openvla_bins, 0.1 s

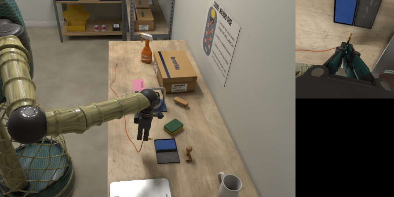R -24 180 1248, -10 77 63, -3 63 -78, 4. Base. Camera 1032, 4 -77 -63

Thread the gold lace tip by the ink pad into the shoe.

121 117 142 129 105 112 0 128 128 128
